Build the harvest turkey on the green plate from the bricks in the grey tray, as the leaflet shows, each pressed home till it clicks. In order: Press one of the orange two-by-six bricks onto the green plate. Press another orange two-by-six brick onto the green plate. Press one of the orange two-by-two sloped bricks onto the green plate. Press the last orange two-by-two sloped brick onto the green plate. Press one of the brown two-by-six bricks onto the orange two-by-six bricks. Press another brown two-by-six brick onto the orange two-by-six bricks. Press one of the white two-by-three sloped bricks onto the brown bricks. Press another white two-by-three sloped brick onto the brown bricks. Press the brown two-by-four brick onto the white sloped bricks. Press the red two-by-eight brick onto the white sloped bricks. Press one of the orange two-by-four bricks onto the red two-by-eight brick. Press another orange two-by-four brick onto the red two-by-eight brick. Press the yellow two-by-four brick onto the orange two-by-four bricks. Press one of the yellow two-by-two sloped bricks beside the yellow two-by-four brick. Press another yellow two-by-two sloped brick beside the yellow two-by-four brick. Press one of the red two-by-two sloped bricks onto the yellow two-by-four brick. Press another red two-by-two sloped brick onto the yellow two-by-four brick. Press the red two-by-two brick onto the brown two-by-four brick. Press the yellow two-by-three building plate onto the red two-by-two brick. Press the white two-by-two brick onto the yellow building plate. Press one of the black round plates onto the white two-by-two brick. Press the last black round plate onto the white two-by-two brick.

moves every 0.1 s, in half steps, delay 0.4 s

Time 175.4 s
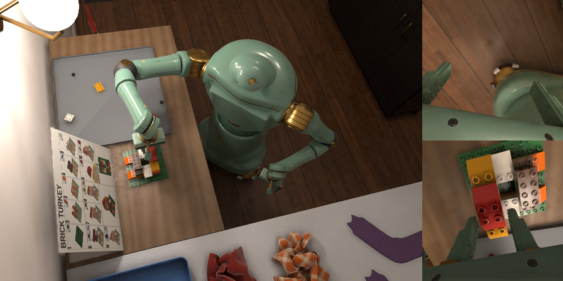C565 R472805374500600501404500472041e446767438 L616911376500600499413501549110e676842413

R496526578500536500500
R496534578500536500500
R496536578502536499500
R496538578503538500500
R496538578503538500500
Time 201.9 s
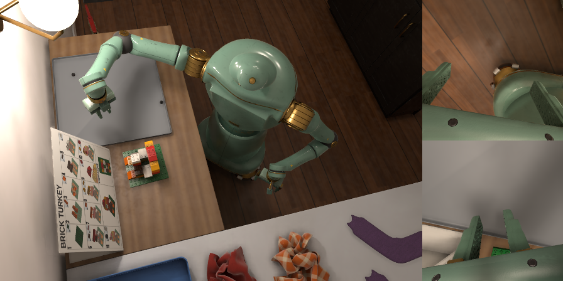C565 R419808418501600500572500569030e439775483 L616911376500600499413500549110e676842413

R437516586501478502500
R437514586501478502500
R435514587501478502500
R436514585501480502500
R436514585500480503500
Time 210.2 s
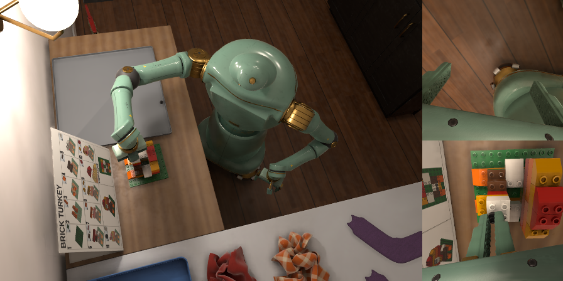C565 R456804363500600500588500547008e449769432 L616912376500600499413500549110e676842413

R500476513500492500500
R502462527501482502504
R504478560501468502500
R502506588500456500510
R501522599499452498500
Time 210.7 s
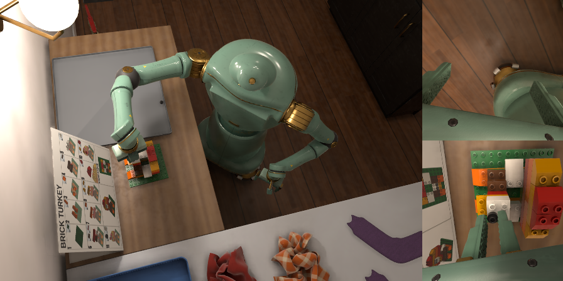C565 R456803364501600500587499548016e448768433 L616912376500600499413500549110e676842413

R503528598502452499500
R506530598502450499500
R504530600502450499500
R503530601502450499500
R503530598502450499500
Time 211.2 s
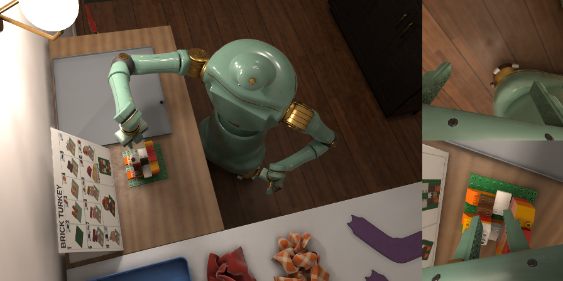C565 R457802384500600499565501576030e440770453 L615911376500600499413500549110e676842413

R504530597503452500500
R504530600503452500500
R504532600502450499500
R503534595502452499500
R503536577500460500500
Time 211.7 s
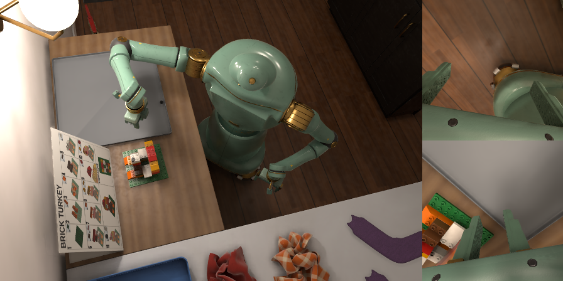C565 R458811411500600500523500597030e438776479 L616911376500600499413500549110e676842413

R503534553500468500500
R502520527502482499500
hold
R500500500
hold
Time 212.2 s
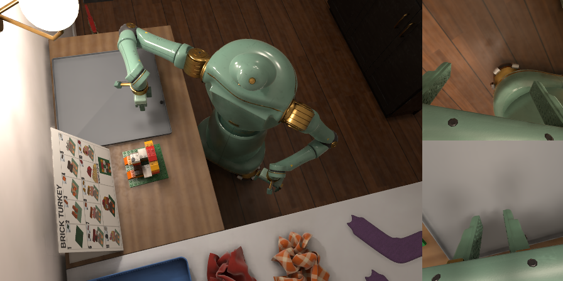C565 R459820434500600499481501598030e444785503 L616911376500600499413500549110e676842413

B499500500
B493505500
B482513500
B473520500
B469524499
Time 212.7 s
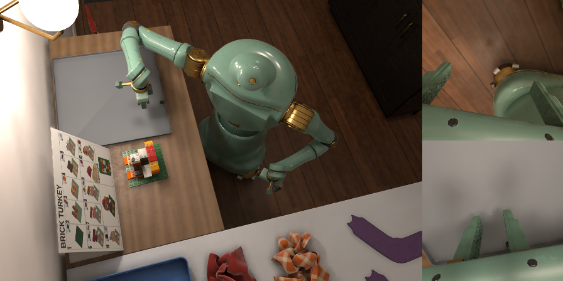C565 R459822436500600500476500597030e445785504 L616911376500600499413501549110e676842413

B472522499
B480516500
B490507500
hold
hold
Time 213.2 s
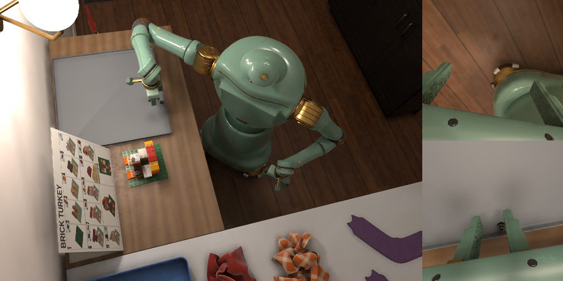C565 R473821443500600500476500597030e460785511 L629911382500600499413500549110e692842420

hold
hold
hold
hold
hold
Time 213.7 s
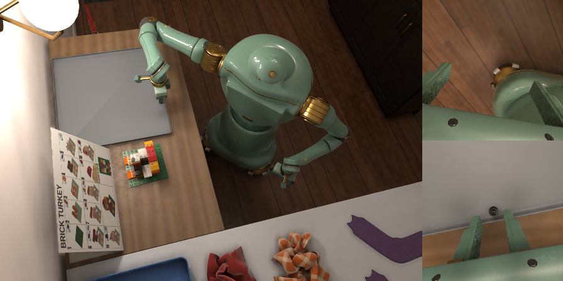C565 R477822444500600500476500597030e463785513 L634911384500600499413501549110e694842421

R505508503500500500482
R508520503
R505528503
R503530503
R501522502
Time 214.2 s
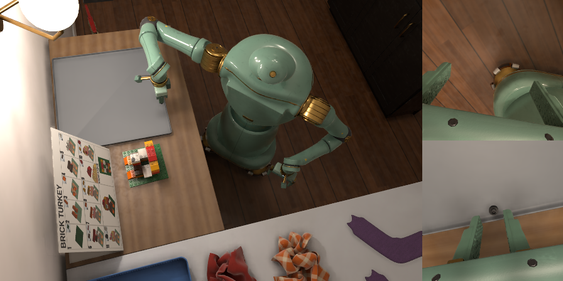C565 R477822445500600500476500597028e463785513 L634911384500600499413501549110e694842421

R500514500
R500508500
R500506500
hold
hold
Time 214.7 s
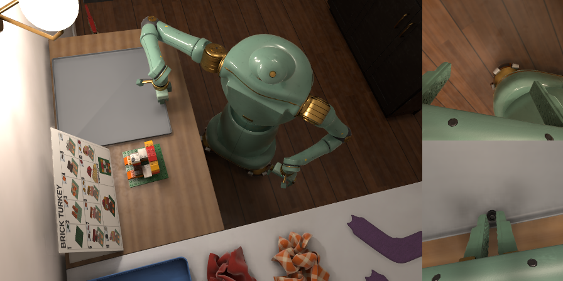C565 R478829445500600500476500597012e464787514 L634911384500600499413501549110e694842421

R500502500500498500488
hold
hold
hold
R500498500500502500500
R496472493500508500500
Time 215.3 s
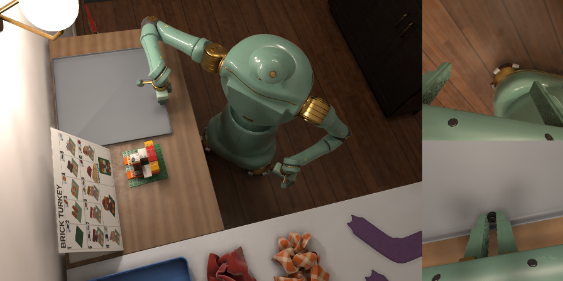C565 R478829445500600500476500597008e464787514 L634911384500600499413500549110e694842421

R493446482498516501500
R483444462501526502500
R472456440502534499500
R467466428500536500500
R467470425498538501500
R467472425498538501500e485474428
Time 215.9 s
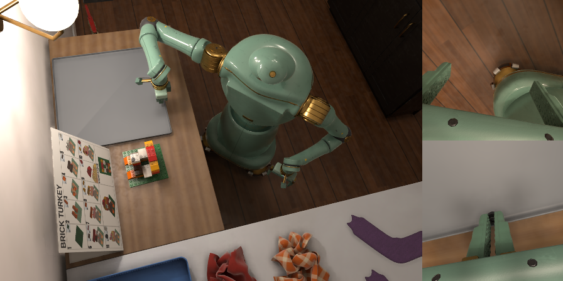C565 R477822442500600500484500599008e461784508 L634911384500600499413501549110e694842421

R466474424498536501500
R469472424498536501500
R473474423498538501500
R476474420500538503500
R479472420500538503500
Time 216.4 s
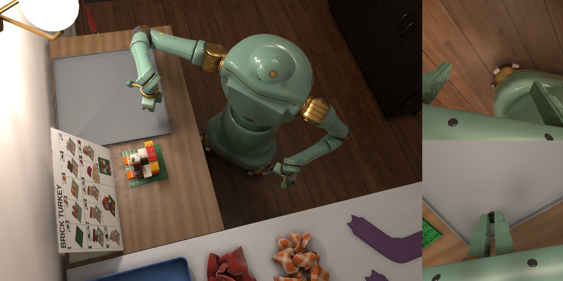C565 R468813422501600501520499598008e456777488 L634911384500600499413501549110e694842421

R480472419498538501500
R483472419498536501500
R486474420498536501500
R488474418497538503500
R488474418497538503500
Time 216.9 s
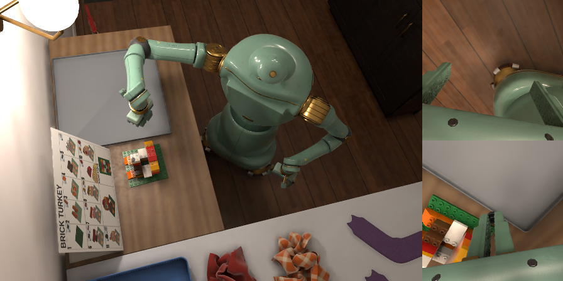C565 R461806400500600501553499585008e457772466 L634911384500600499413501549110e694842421

R489476420498536501500
R491488428498532501500
R492498441498528504500
R494502468500516503500
R498500491498504501500
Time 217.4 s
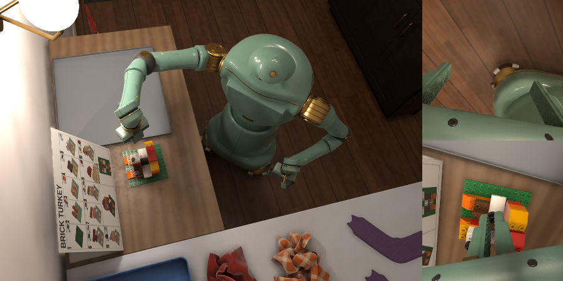C565 R457799377501600501579499561008e467766443 L634911384500600499413501549110e694842421

hold
R498500501
hold
R498504504
R495508507
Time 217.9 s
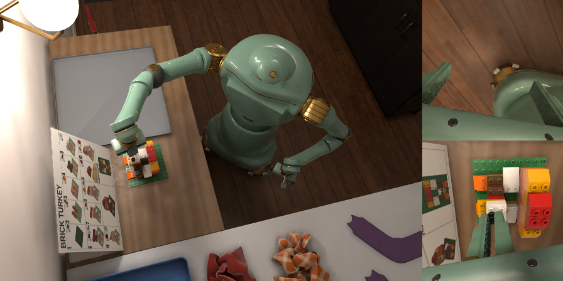C565 R456799367500600500588500547008e472765434 L634911384500600499413501549110e694842421

R494508505
R498506501
hold
R501502502
R500506500
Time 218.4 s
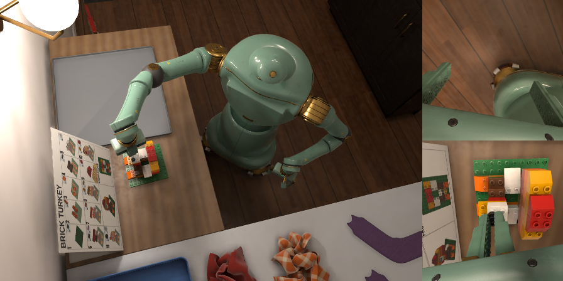C565 R455800368500600500588500547008e471766435 L634911384500600499413501549110e694842421

R502512499
hold
R503504500
R500502500
R497500500
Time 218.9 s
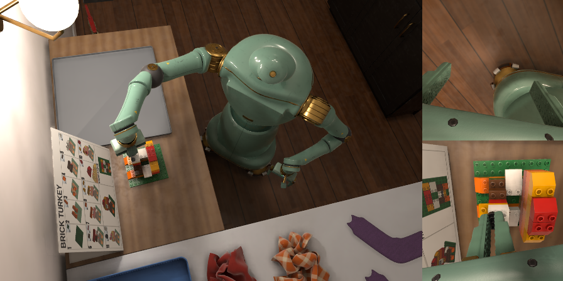C565 R455802368500600500588500547008e471767435 L634911384500600499413501549110e694842421

R497502500
R500502500
R501506502
R501510502
R501512502
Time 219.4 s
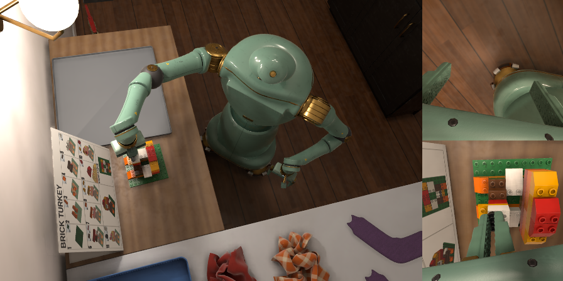C565 R455803367500600500588500548008e471768435 L634911384500600499413500549110e694842421

R500516500
hold
hold
R501502502
R501492502
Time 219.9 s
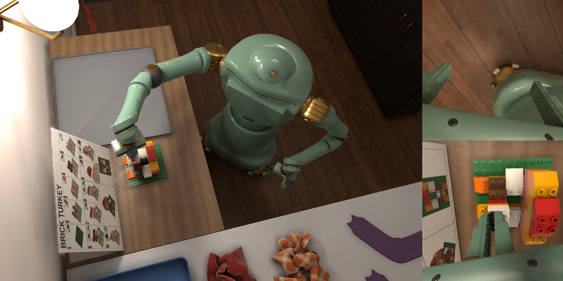C565 R455803367499600499588501547008e470768435 L634911384500600499413500549110e694842421

R501490502
hold
hold
hold
hold
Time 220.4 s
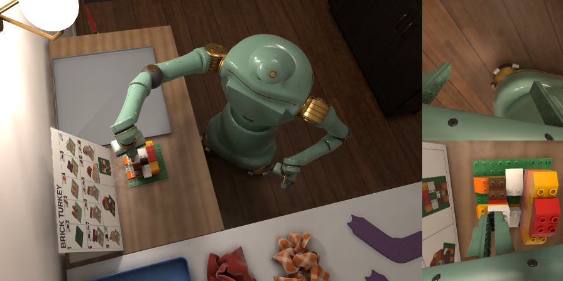C565 R455802367500600500588500548008e471767435 L634912384500600499413501549110e694842421

R500502500
R502504499
R502504496
R503502497
R504500499
R500500500
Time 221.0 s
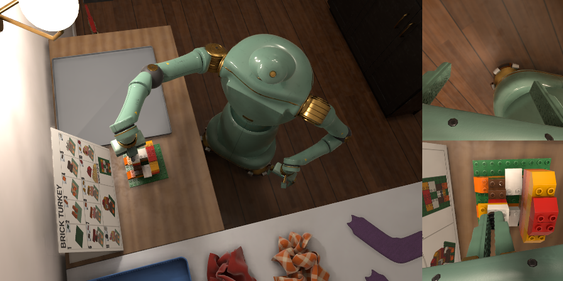C565 R455802367500600500588500548008e471767435 L634911384500600499413501549110e694842421

R497500500
R500500500
R503500500
R501500502
R497500500
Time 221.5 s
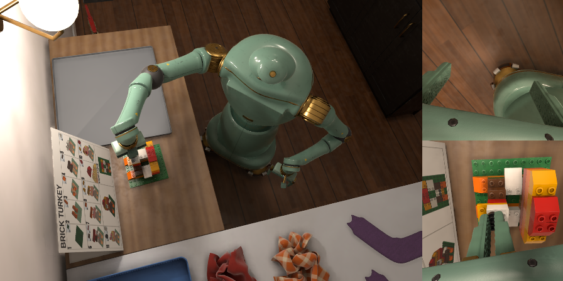C565 R455803367500600500588500548008e471768434 L634911384500600499413501549110e694842421

hold
R501502502
R503504500
R501506502
R501510502
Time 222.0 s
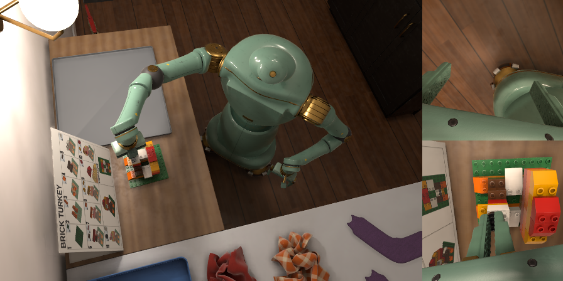C565 R455803366500600500588500548008e472768434 L634911384500600499413500549110e694842421

R501510502
hold
hold
R500502500
R500498500502500499515
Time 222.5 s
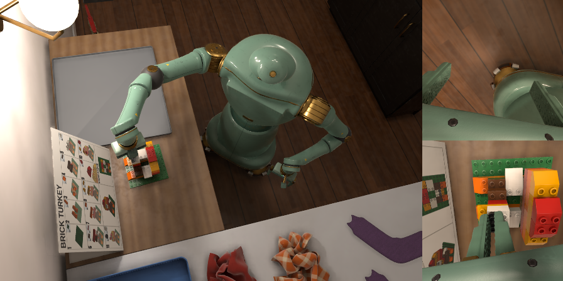C565 R455804366500600500588501548008e471768434 L634911384500600499413500549110e694842421

R501498502500500500509
R501494502500500500507
R501472502
R500446500500500500521
R501424502
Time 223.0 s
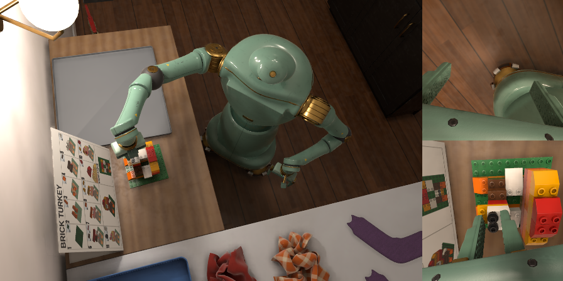C565 R455804366500600500588500548021e471768434 L634912384500600499413500549110e694842421

R501414502
R503426500
R503444500
R500470500
hold
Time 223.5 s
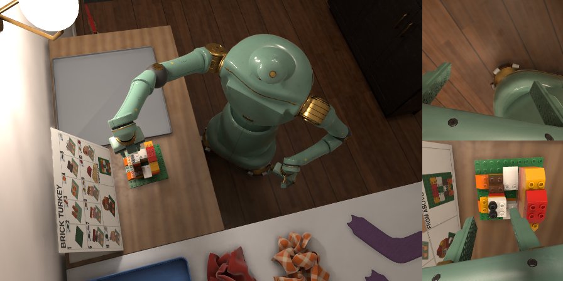C565 R455789366500600500588500548046e478758430 L634911384500600499413501549110e694842421

hold
hold
hold
hold
hold
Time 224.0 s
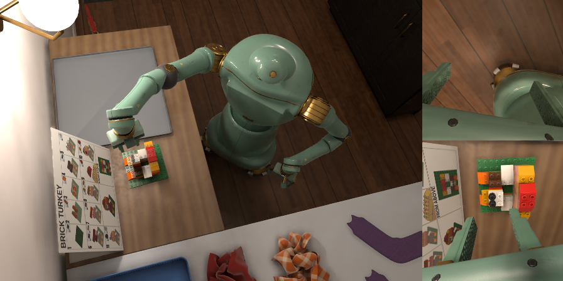C565 R455781366500600501588500548046e485754426 L634912384500600499413501549110e694842421

R501498502
hold
hold
hold
hold
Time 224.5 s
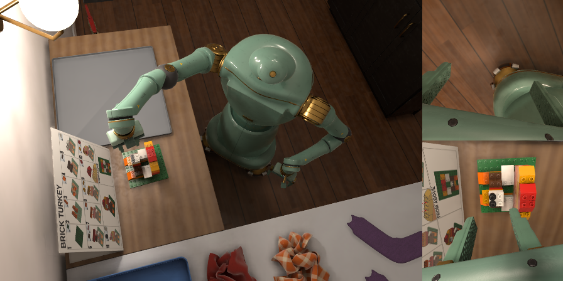C565 R455781366500600501588500548046e485754426 L634911384500600499413500549110e694842421

hold
hold
hold
hold
hold
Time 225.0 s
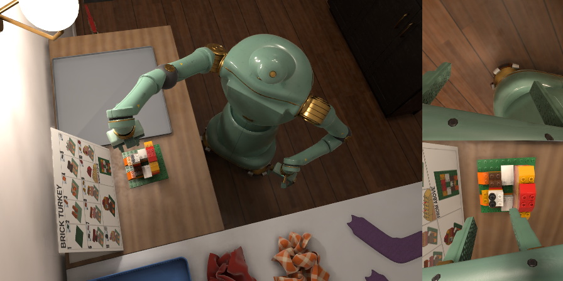C565 R455781366500600501588500548046e485754426 L634911384500600499413501549110e694842421

done
